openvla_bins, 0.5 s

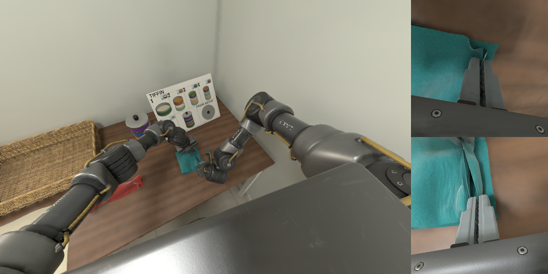R -21 148 792, -32 -4 95, 89 -36 29, 2. L -74 77 847, 29 39 88, 83 -56 -3, 3. Base. Camera 757, 0 -59 -81

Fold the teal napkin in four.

130 128 130 127 126 130 9 129 129 130 130 131 126 9 128 128 128
